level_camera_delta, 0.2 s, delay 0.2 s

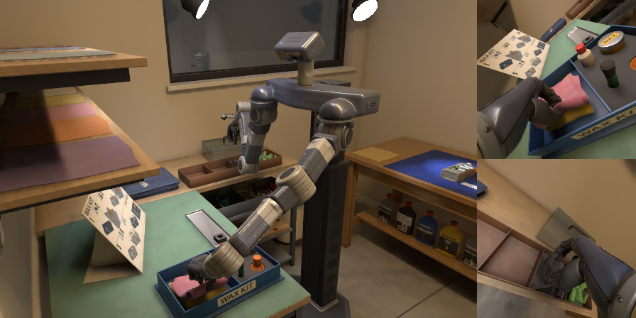R -44 574 1815, 1 100 0, -43 0 90, 36, tips 15 21 124, 24 72 126, 6 72 125, -10 41 66, -21 39 60. L -117 710 818, -10 99 14, 56 17 -81, 2, tips 15 -36 125, 22 -54 126, 5 -52 126, -10 -43 56, -22 -42 51. Base. Camera 1576, -1 35 94, 100 3 0

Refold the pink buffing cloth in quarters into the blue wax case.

R500512500t500500500r500500499l500500500 L500513499500500500498t503472489i497517493m501513493r500500500l500500500 B500500500
